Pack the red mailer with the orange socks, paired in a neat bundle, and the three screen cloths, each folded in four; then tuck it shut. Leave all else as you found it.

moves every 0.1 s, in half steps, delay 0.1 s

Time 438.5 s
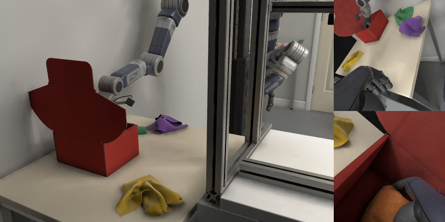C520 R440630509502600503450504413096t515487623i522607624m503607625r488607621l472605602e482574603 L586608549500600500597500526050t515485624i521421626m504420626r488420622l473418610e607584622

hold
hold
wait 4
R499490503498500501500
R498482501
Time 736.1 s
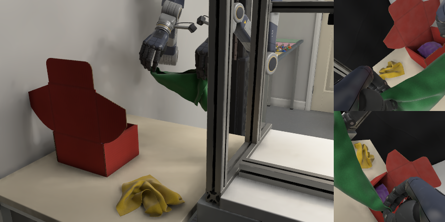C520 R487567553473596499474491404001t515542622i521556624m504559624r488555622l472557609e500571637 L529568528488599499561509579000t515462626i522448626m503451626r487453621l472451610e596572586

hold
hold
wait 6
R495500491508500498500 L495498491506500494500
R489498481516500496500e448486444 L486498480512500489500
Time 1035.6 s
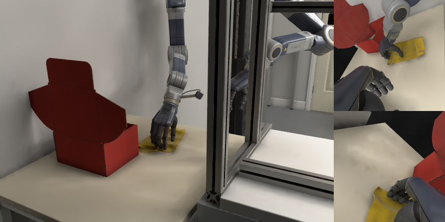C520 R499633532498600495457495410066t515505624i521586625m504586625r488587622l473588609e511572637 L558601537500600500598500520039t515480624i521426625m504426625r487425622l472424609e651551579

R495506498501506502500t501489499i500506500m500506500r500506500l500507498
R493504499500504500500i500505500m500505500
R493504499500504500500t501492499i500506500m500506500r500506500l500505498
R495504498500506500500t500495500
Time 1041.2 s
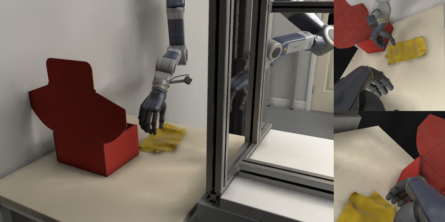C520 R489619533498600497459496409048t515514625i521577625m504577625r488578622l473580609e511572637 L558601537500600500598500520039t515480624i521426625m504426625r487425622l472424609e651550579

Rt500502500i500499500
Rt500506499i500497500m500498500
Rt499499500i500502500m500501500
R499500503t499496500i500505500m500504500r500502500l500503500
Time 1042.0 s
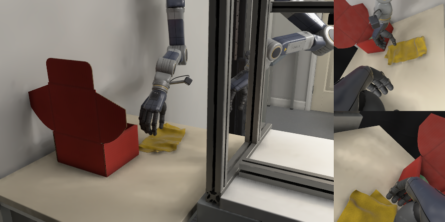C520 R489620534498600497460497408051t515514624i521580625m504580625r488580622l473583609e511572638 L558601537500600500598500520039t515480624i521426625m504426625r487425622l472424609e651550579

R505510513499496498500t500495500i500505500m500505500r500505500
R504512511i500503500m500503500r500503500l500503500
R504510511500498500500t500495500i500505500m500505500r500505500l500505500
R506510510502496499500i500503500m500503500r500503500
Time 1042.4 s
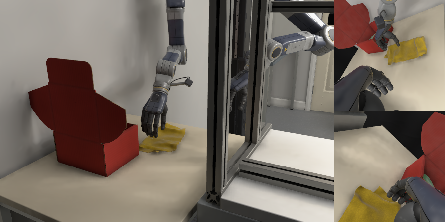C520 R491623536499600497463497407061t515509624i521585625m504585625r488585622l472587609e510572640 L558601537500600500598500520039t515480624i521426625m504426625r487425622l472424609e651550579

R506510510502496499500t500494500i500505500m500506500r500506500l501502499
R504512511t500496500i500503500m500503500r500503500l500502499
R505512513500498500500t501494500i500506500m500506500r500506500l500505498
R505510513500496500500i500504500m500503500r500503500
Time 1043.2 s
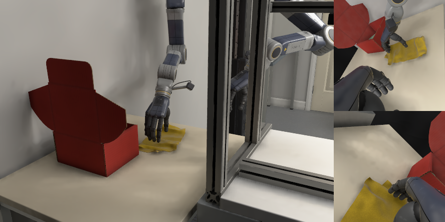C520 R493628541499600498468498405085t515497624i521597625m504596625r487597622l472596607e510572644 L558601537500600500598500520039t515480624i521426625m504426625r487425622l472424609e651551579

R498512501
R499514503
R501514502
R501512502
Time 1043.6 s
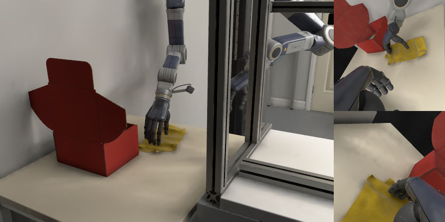C520 R493631541499600498468498405085t515497624i521597625m504597625r487597622l472598606e510572644 L558601537500600500598500520039t515480624i521426625m504426625r487425622l472424609e651551579

R501510502
R499506503
R498504501
R499504503
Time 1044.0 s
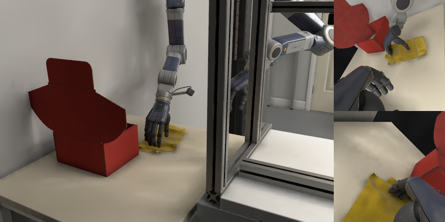C520 R493633541499600498468498405086t515497624i521597625m504597625r487597622l472598606e510572644 L558601537500600500598500520039t515480624i521426625m504426625r487425622l472424609e651551579

hold
R500504504
R505502513500502500500t500501500
R510502522500504500500
R513502527500504500500t500501500
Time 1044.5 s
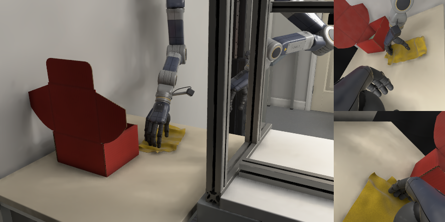C520 R493633541499600498467498406085t515497624i521597625m504597625r487597622l472598606e510572644 L558601537500600500598500520039t515480624i521426625m504426625r487425622l472424609e651551579

R514502529500504500500
R513502527500506500500
R511502528t500499500
R513502527500504500500
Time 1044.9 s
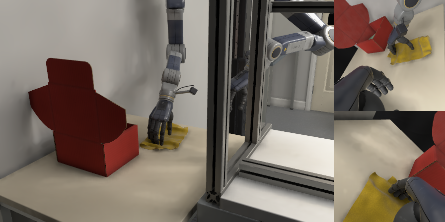C520 R496633546499600498464498407084t515498624i521597625m504597625r487597622l472598606e509572649 L558601537500600500598500520039t515480624i521426625m504426625r487425622l472424609e651551579

R513502527500506500500
R513502527
R512502530500504500500
R512502530500504500500t501499500
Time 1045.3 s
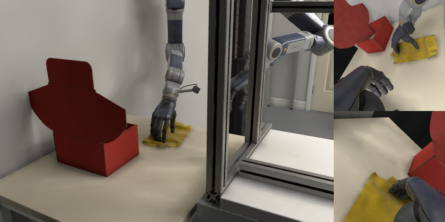C520 R499633551499600498461498408085t515497624i521597625m504597625r487597622l472598606e508571654 L558601537500600500598500520039t515480624i521426625m504426625r487425622l472424609e651551579

R513502527500506500500
R513502527m500499500
R513502527500504500500
R514502529498506501500
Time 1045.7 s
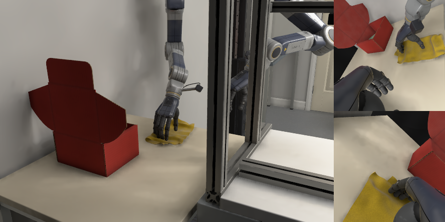C520 R501633557499600499458498409086t515497624i521597625m504597625r487597622l472598606e507570659 L558601537500600500598500520039t515480624i521426625m504426625r487425622l472424609e651551579

R514502529
R513502527500504500500
R513502527500506500500
R511502528
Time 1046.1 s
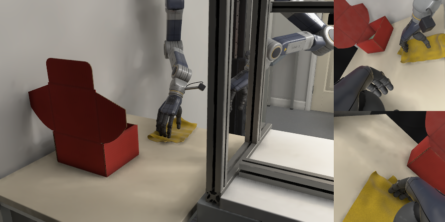C520 R504633562499600498454498411085t515497624i521597625m504596625r487597622l472598606e506569664 L558601537500600500598500520039t515480624i521426625m504426625r487425622l472424609e651551579

R513502527500504500500
R513502527500504500500e488494516
R513502527500504500500
R506502519
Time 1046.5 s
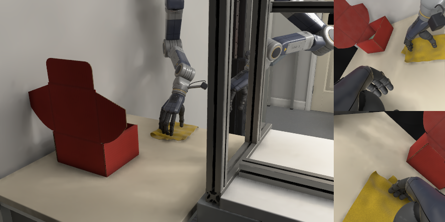C520 R507633567499600498451498413085t515497624i521597625m504596625r487597622l472598606e505568667 L558601537500600500598500520039t515480624i521426625m504426625r487425622l472424609e651551579

hold
hold
Rt499500500m500501500
hold
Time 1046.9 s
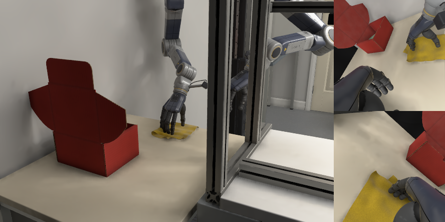C520 R508633569499600498450498413085t516497624i521597625m504596625r487597622l472598606e504567669 L558601537500600500598500520039t515480624i521426625m504426625r487425622l472424609e651551579

hold
hold
hold
hold
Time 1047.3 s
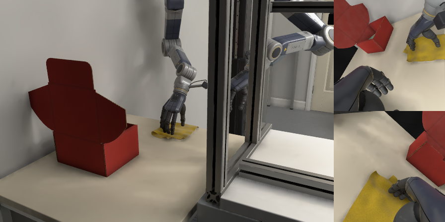C520 R508633569499600498450498413085t515497624i521597625m504597625r487597622l472598606e504567669 L558601537500600500598500520039t515480624i521426625m504426625r487425622l472424609e651551579

hold
hold
hold
hold
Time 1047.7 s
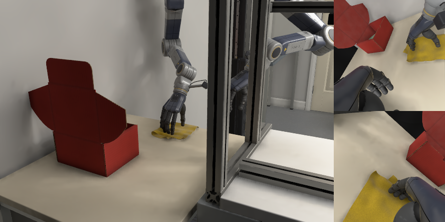C520 R508633569499600498450498413085t515497624i521597625m504597625r487597622l472598606e504567669 L558601537500600500598500520039t515480624i521426625m504426625r487425622l472424609e651551579

hold
hold
hold
hold
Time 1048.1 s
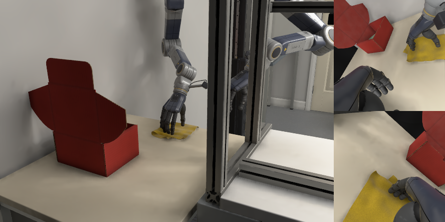C520 R508633569499600498450498413085t515497624i521597625m504597625r487597622l472598606e504567669 L558601537500600500598500520039t515480624i521426625m504426625r487425622l472424609e651551579

Rm501500501
hold
hold
hold
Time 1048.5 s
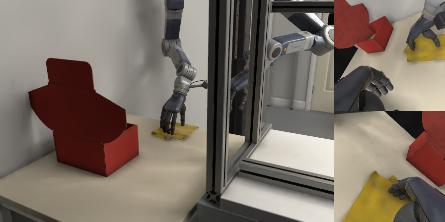C520 R508633569499600498450498413086t515497624i521597625m504597626r487597622l472598606e504567669 L558601537500600500598500520039t515480624i521426625m504426625r487425622l472424609e651551579

hold
Rm500500499
hold
R498504497
R491502489
R488502484t499502501m499500500
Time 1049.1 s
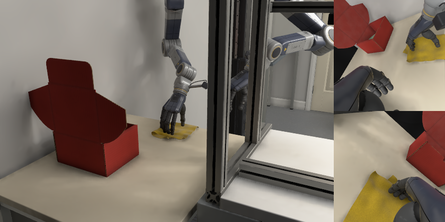C520 R507634568499600498451498413087t515495624i521597625m505597625r487597622l472598606e504567668 L558601537500600500598500520039t515480624i521426625m504426625r487425622l472424609e651551579

R488502484
R487502482t500503501
R487502482t501502501l500502499
R487502482t501505501i500498500m500498500r500494500l501495502
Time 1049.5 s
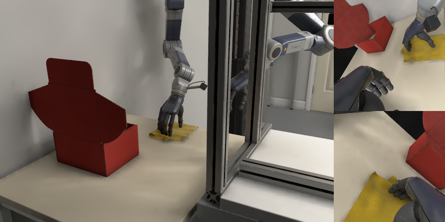C520 R505633564499600499451498413087t514495624i521597626m504596625r487597622l472598606e505568665 L558601537500600500598500520039t515480624i521426625m504426625r487425622l472424609e651551579

R486502483t501510502i500496501m500497501
R487502485t501513502i500494501m500496501
R488502484t501512501l500498501
R487504482r500499500
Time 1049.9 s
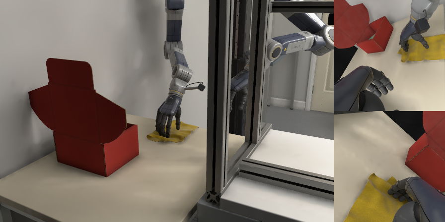C520 R503633560499600499451499413077t514501626i521592626m504592626r487592622l473593608e506569662 L558601537500600500598500520039t515480624i521426625m504426625r487425622l472424609e651551579

R486504483t501505500r500498500l500499501
R486504483t501501500i500501500l500498501
R487504485t500499499i500501499r500498500
R487504485t500499499i500502499
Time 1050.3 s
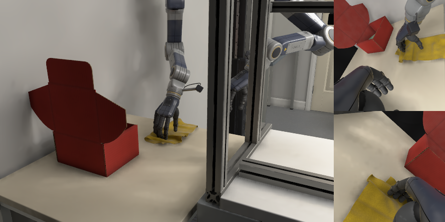C520 R500633556500600499451499413074t515502625i521591626m504592626r488590622l473592608e507570658 L558601537500600500598500520039t515480624i521426625m504426625r487425622l472424609e651551579

R486504483t500499500l500499500
R487504482t500501500i500500499m500499500r500497500l500498501
R488504484i500499500
R487504485t501502500
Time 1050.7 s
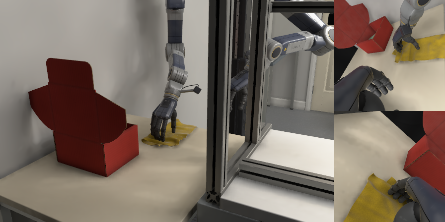C520 R498633552499600498451498413077t514499625i521592625m504590626r488588622l472590609e508571654 L558601537500600500598500520039t515480624i521426625m504426625r487425622l472424609e651551579

R487504485l500498500
R487504485
R487502482
R486502483
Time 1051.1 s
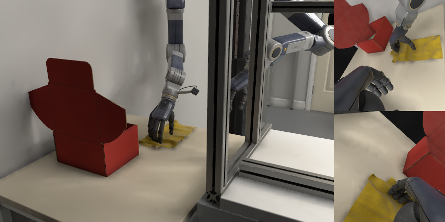C520 R496633548499600498451498413077t515499624i521591626m504590625r488587622l473587609e509572650 L558601537500600500598500520039t515480624i521426625m504426625r487425622l472424609e651551579

R487504485
R492504491t500502500
R496502497
R498498501r500499500
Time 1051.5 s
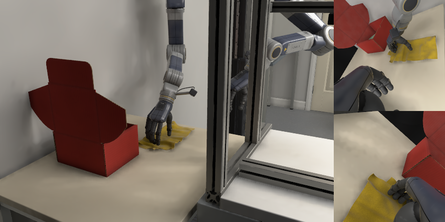C520 R494633544499600498451498413077t515499624i521591626m504589625r488587622l472588609e510572646 L558601537500600500598500520039t515480624i521426625m504426625r487425622l472424609e651551579

R499490503
R499484503
R499482503t500499500i500502500m500504500r500508500l500508498
R500484504r500509500
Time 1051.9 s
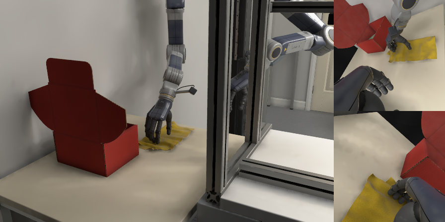C520 R493631544499600498450498413075t515501624i521592626m504590626r488586622l472588609e509572647 L558601537500600500598500520039t515480624i521426625m504426625r487425622l472424609e651551579

R501484506t500502500i500499500m500500499r500504500l500503499
R502486508t500505501
R503486510t500502500i500500499m500499500r500500499
R501488511t500501500i500501500m500499500r500497500l500499500
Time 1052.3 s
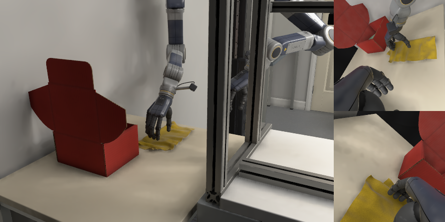C520 R494628545499600498450498413073t515503625i521591626m504591625r488592622l473590609e509572648 L558601537500600500598500520039t515480624i521426625m504426625r487425622l472424609e651551579

R501488511t500505500i500498500m500498500r500495500l499499500
R500486509t500504500i500494500m500495500l499499500
R502486508t500504500i500495500m500495500r500495500l499499499
R502486508t500503500i500495500m500495500r500495500l499500499
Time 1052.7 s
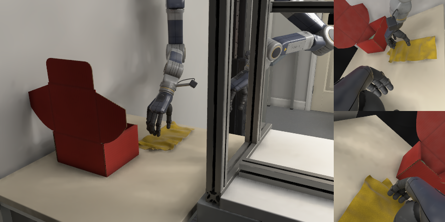C520 R494625547499600498451498413066t515507625i521588625m504588625r488587622l473585610e509572650 L558601537500600500598500520039t515480624i521426625m504426625r487425622l472424609e651551579

R501488511498500501500t500504500i500494500m500495500r500495500l499502499
R501488511m500495500r500495500l499503498
R501486511t500504500i500495500m500495500r500495500l499502498
R502486508t500504500i500495500m500495500r500495500l499508498
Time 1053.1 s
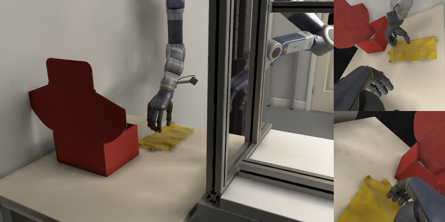C520 R494623549499600497451497413057t515510625i521582625m504582625r488581622l473583611e509571652 L558601537500600500598500520039t515480624i521426625m504426625r487425622l472424609e651551579

R502488508t500504500m500496500r500497500
R501490506t500504500i500497500
R500496504
Rt499500500
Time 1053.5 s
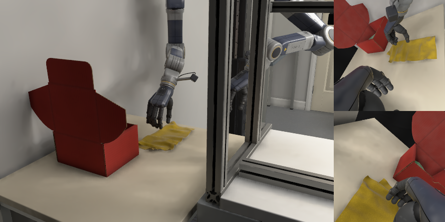C520 R495620550499600497451497413047t515515625i521577625m504577625r488578622l472591609e509571653 L558601537500600500598500520039t515480624i521426625m504426625r487425622l472424609e651551579

R499500503t500502500i500499500l500491500
Rt500500499i501500500l500490501
Rt500503500i500498500m500499500l500494500
Rt500498500i500503500m500502500r500502500
R502504503t500497500m500503500r500503500l500501500
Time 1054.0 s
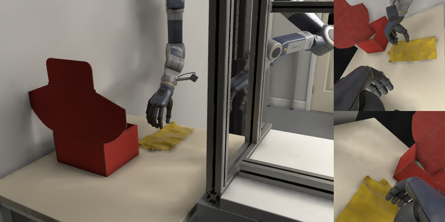C520 R495621550499600498451497413044t515517624i521576625m504577625r488578622l472581610e509571653 L558601537500600500598500520039t515480624i521426625m504426625r487425622l472424609e651551579

R502510503t500498500i500503500m500502500r500501500l500500499
R501514506t500495500i500505500m500504500r500504500l500504500
R501514506t500498500i500502500m500501500r500502500l500502500
R503514505t500494500i500506500m500506500r500506500l500506500
